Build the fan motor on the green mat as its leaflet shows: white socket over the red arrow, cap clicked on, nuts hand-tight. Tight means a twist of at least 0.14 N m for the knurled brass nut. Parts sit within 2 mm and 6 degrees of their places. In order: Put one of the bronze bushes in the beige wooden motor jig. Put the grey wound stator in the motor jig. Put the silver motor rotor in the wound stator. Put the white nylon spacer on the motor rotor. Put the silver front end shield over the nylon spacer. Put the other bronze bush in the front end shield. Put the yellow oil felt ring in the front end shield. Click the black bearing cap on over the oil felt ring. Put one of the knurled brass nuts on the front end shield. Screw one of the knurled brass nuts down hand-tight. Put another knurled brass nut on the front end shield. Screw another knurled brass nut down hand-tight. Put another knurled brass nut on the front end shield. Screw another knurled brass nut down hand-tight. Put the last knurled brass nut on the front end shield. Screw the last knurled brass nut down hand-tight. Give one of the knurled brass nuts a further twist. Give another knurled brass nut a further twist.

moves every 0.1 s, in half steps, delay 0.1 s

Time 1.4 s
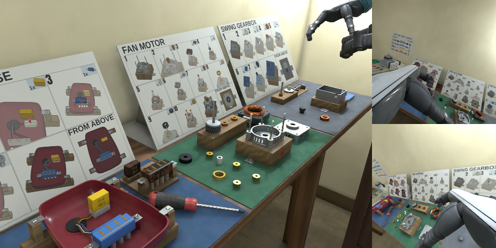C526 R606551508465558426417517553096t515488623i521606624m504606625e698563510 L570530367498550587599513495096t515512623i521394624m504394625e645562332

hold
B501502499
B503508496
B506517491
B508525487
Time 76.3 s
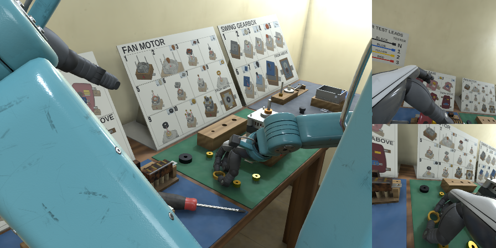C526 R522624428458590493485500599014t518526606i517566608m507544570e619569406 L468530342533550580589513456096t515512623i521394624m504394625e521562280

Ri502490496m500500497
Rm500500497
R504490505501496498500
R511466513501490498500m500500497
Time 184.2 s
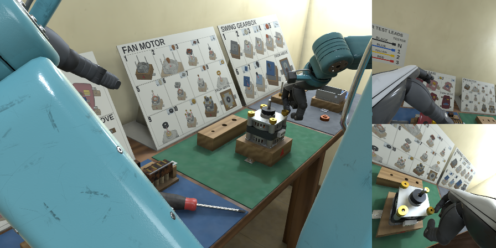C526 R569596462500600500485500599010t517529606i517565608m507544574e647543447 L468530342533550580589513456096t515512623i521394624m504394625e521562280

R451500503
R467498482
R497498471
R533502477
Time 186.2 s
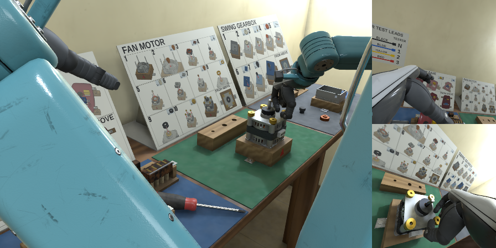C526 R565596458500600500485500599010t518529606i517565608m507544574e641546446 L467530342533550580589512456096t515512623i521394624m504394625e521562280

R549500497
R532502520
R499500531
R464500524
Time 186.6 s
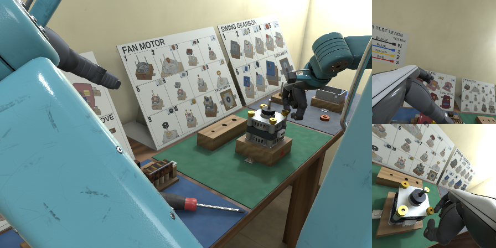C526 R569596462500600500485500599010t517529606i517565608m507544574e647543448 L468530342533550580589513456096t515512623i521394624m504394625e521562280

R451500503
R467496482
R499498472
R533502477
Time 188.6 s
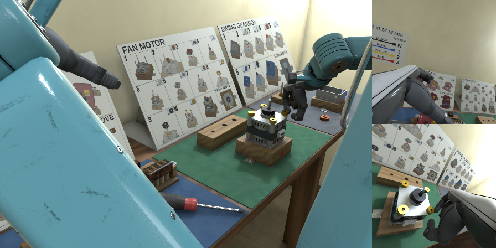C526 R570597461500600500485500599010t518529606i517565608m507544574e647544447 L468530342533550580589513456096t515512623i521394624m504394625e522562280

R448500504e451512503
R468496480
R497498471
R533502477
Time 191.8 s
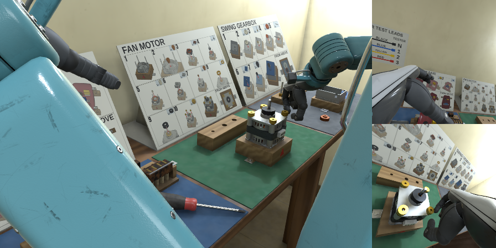C526 R569597462500600500485500599010t517529606i517565608m507544574e647543448 L468530342533550580589513456096t515512623i521394624m504394625e522562280

R449500502
R467496482
R499498472
R535502478
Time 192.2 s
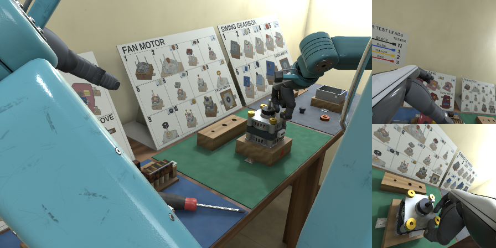C526 R565596458500600500485500599010t518529606i517565608m507544574e641546446 L467530342533550580589512456096t515512623i521394624m504394625e522562280

R551500494
R541502500
hold
hold
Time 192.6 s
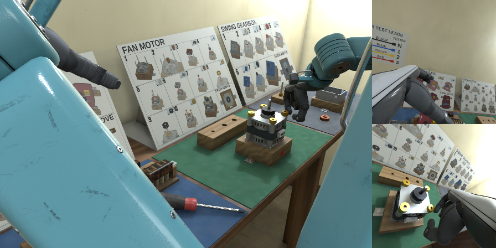C526 R572596457500600500485500599010t518529606i517565608m507544574e648544446 L468530342533550580589513456096t515512623i521394624m504394625e522562280

hold
hold
hold
hold
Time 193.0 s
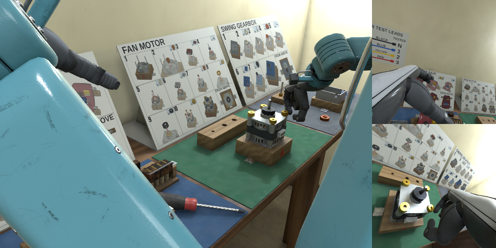C526 R572596458500600500485500599010t518529606i517565608m507544574e648544446 L468530342533550580589513456096t515512623i521394624m504394625e522562280

hold
R492500519
R483500536e486492513
R463500526
R451500503
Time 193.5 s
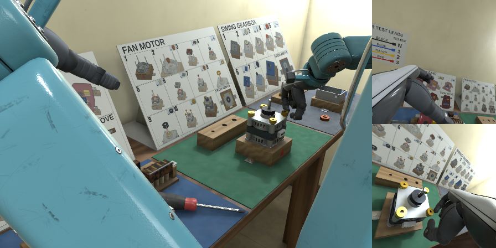C526 R568597462501600499485501599011t516528607i517565608m507544574e645544448 L468530342533550580589513456096t515512623i521394624m504394625e521562280

R467498482
R497498471
R533502477
R550500495
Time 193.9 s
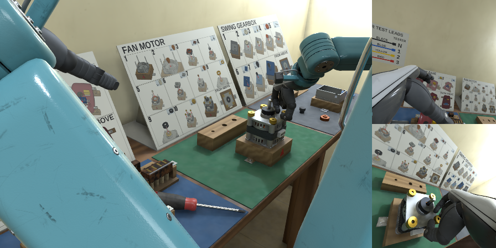C526 R565597458500600500485500599010t518529606i517565608m507544574e643546446 L467530343533550580589512456096t515512623i521394624m504394625e521562280

R533502518
R498500533
R465500527
R451500503
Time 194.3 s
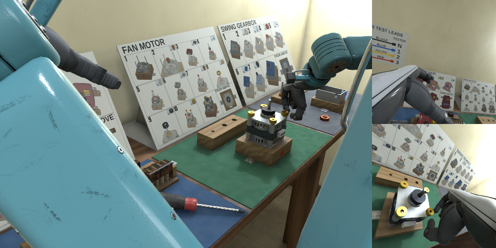C526 R568597462501600499485501599011t516528607i517565608m507544574e645544447 L468530342533550580589513456096t515512623i521394624m504394625e521562280

R468498480e467512498
R496498473t503503499
R532500479
R550500495t500501500
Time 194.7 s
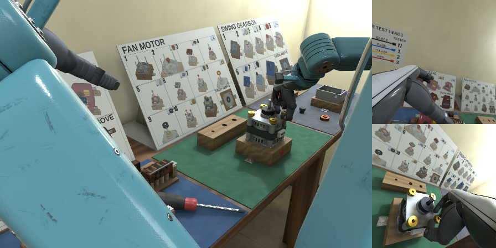C526 R567596458500600500485500599010t518530606i517566608m507544574e643546447 L467530343533550580589512456096t515512623i521394624m504394625e521562280

R533502518t500499500
R498500533t500499500
R463500526
R449502502
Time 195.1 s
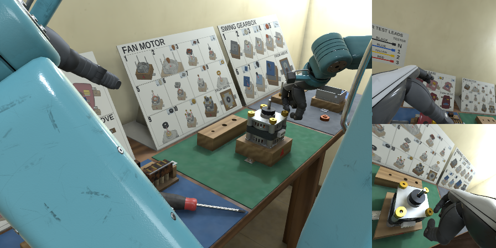C526 R568597462501600499485501599011t516528607i517565608m507544574e645544448 L468530342533550580589513456096t515512623i521394624m504394625e521562280

R468498480
R496498470t503503498
R524502472i501495498
R544502485t500501500i501492497
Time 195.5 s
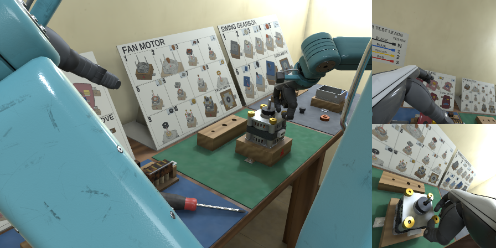C526 R566596459500600501486499599014t518529606i516572610m507544574e643546446 L468530343533550580589513456096t515512623i521394624m504394625e521562280

R527500513i502491496e528478511
R496500532
R465502527i500499500
R451502503i500502501
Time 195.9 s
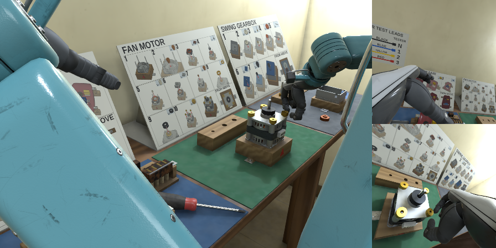C526 R569597462500600500485500599009t517528607i518562606m507544574e644544448 L468530342533550580589513456096t515512623i521394624m504394625e521562280

R468498480i499502501
R499498472t503503498
R535500478t501501499
R550500495
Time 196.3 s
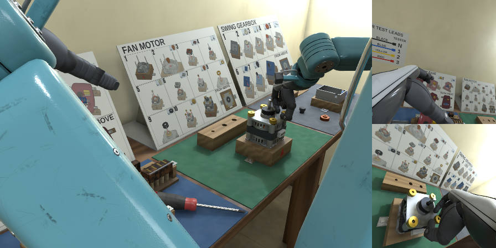C526 R566596458499600500485500599011t518530606i517567608m507544574e643546446 L467530343533550580589512456096t515512623i521394624m504394625e521562280

R533502518
R499502531
R466500525
R451500503e452512501
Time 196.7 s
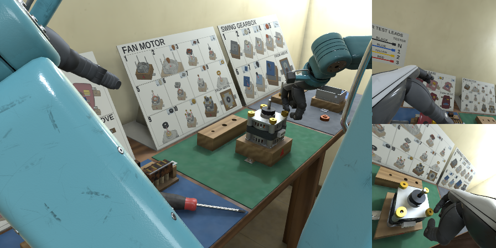C526 R569597462501600499485501599010t516529607i518564608m507544574e645544447 L468530342533550580589513456096t515512623i521394624m504394625e521562280

R467496482
R496498473
R532502479
R549500497
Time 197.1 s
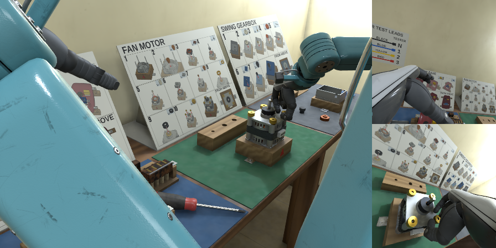C526 R565597458500600500485500599010t518529606i518565608m507544574e643546447 L467530343533550580589512456096t515512623i521394624m504394625e522562280

R535500519
R499500531
R463500526
R449502502
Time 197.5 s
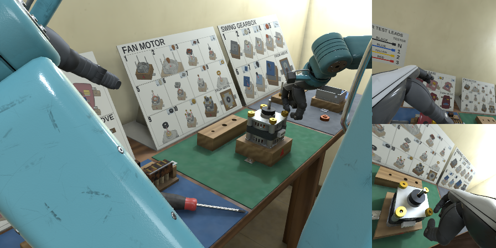C526 R568597462501600499485501599010t516529607i518564608m507544574e645544447 L468530342533550580589513456096t515512623i521394624m504394625e522562280

R467498482
R497498471
R533500477e527492501
R552500492
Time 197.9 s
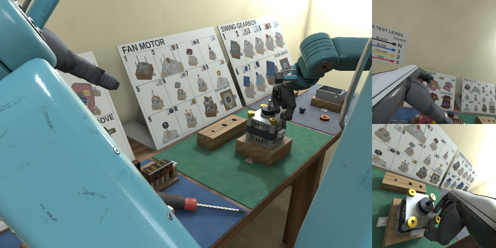C526 R565597458500600500485500599010t518529606i518565608m507544574e643546446 L467530343533550580589512456096t515512623i521394624m504394625e522562280

R543502500
R517500498
hold
hold
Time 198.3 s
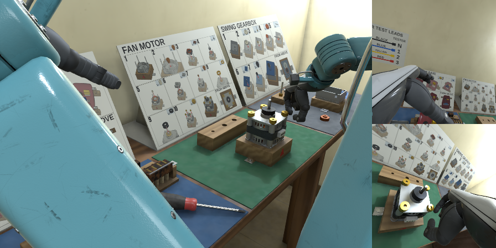C526 R572597457500600500485500599009t518530606i518564608m507544574e648544447 L468530342533550580589513456096t515512623i521394624m504394625e522562280

hold
hold
R492500519
R481500535
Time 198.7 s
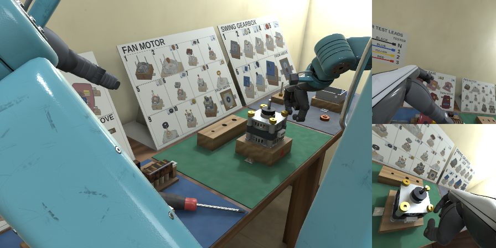C526 R572597458500600500485500599009t518530606i518564608m507544574e647543447 L468530342533550580589513456096t515512623i521394624m504394625e522562280

R462500527
R453500502
R467498482
R494498474
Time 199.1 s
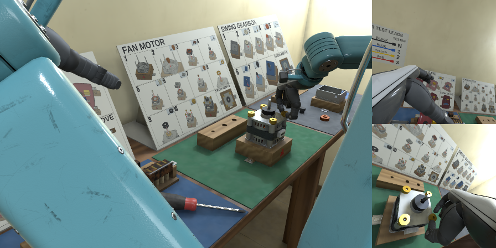C526 R565596460500600500485500599011t516528607i518564608m507544574e641546447 L468530342533550580589513456096t515512623i521394624m504394625e522562280

R532502479
R552500492
R549502502
hold
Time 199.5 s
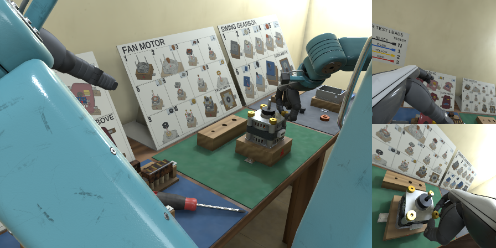C526 R571597458500600500485500599010t518530606i517565608m507544574e647544446 L468530342533550580589513456096t515512623i521394624m504394625e521562280

hold
hold
R500500500
hold
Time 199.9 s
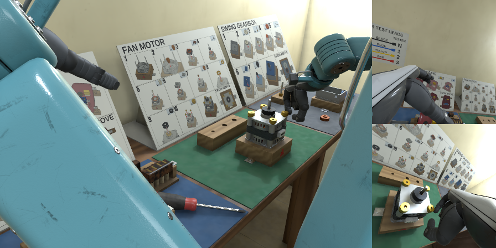C526 R572597458500600500485500599009t518530606i518564608m507544574e648544446 L468530342533550580589513456096t515512623i521394624m504394625e521562280

R503500499
R502500501
R502500501
hold
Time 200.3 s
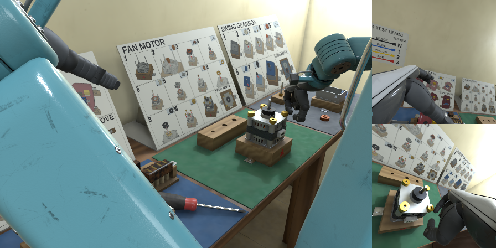C526 R572596458500600500485500599009t518530606i518564608m507544574e648544447 L468530342533550580589513456096t515512623i521394624m504394625e522562280

hold
hold
R482500508t500497500i500503500e483500507
R467498514500496500500
R473498513500474500500
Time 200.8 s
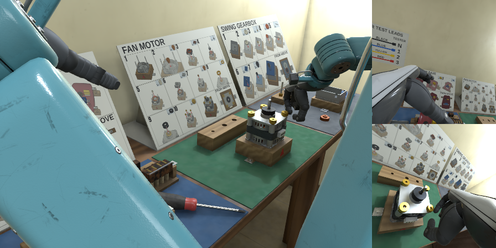C526 R569596459500600500484500599013t518527606i518566608m507544574e645544447 L468530342533550580589513456096t515512623i521394624m504394625e521562280

R490500506500450500500
R501500503500440500500
R502500501500438500500t499500500
R500498500499436502500
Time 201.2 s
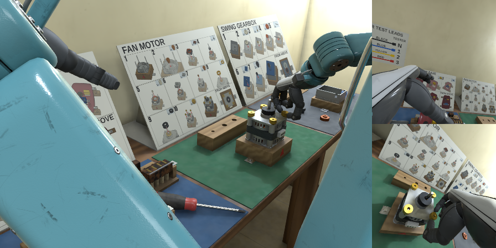C526 R568597460501600500447500585014t518527606i518567608m507544574e652537451 L468530342533550580589513456096t515512623i521394624m504394625e521562280

R497498501499440502500
R499500502499462502500
R500500500
hold
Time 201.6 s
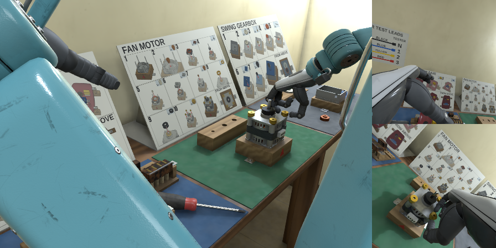C526 R567596460500600500425500566014t517527606i518567608m507544574e657531453 L468530342533550580589513456096t515512623i521394624m504394625e521562280

hold
hold
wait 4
R497502501t500505500i500495500
hold
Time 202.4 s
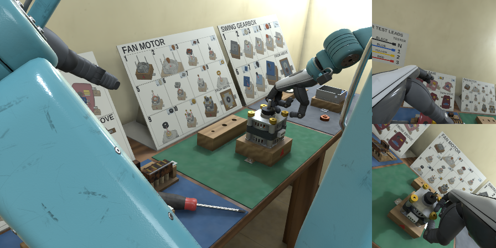C526 R567596460500600500425500566013t517527606i518566608m507544574e657531453 L468530342533550580589513456096t515512623i521394624m504394625e521562280

Ri500495500
Ri501495500
Rt500497500i500495500
Ri500495500
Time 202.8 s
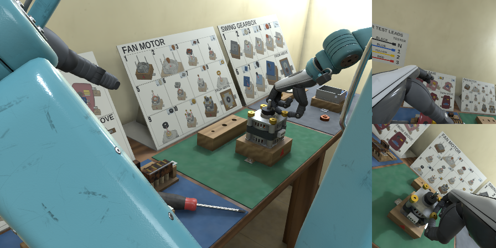C526 R567597460500600500425500566006t517530606i518560608m507544574e657531453 L468530342533550580589513456096t515512623i521394624m504394625e521562280

Rt501502499i501497499
Rt502511496i502492495m500500498
Rt502517492i503486490m500500497
Rt502517491i503484489m500500497
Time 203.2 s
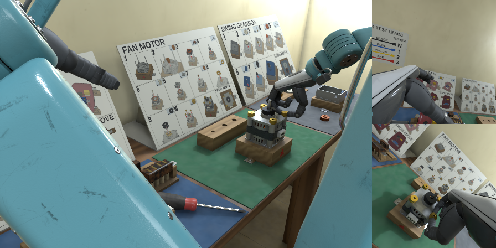C526 R567597460500600500425500566004t518532606i519559608m507544572e657531453 L468530342533550580589513456096t515512623i521394624m504394625e521562280

Rt502519490i503482488m500500497
Rm500500497
R501500498500514500500m500500497
R501500498500540500500m500500497e479524493
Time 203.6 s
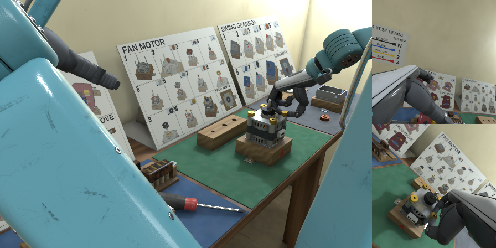C526 R567596460500600500428500569004t518533606i519559608m507544568e656532452 L468530342533550580589513456096t515512623i521394624m504394625e521562280

R501500498501560498500
R501500498501566498500m500500497
R501500498500566500500
R501500498500568500500m500500497
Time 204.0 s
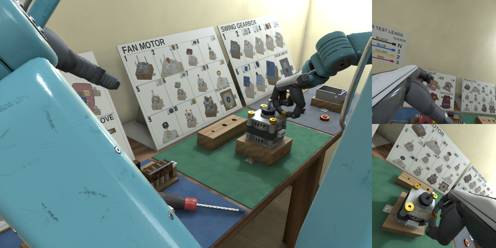C526 R567596460500600500465500594004t516533607i519559609m507544565e648541449 L468530342533550580589513456096t515512623i521394624m504394625e522562280

R501502498498568499500e443542479
R501502498498568499500
R501502498501552498500m500501499
R503502499501528498500
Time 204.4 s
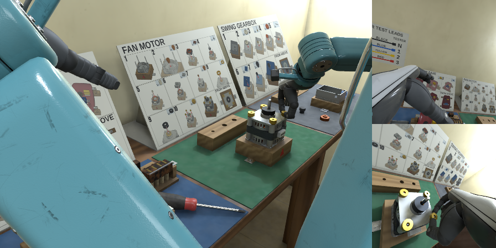C526 R567596460500600500511500599004t514533607i519560609m507544563e638549444 L468530342533550580589513456096t515512623i521394624m504394625e522562280

hold
hold
R503502499498508499500
R503502499498514499500
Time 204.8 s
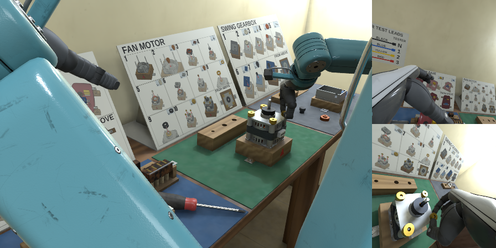C526 R567596460500600500516500599004t514533607i519560609m507545563e636550444 L468530342533550580589513456096t515512623i521394624m504394625e522562280

R503502499500512500500
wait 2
Rt506514493i502485491
Rt502505498i500494498
Rt500499500i500501500
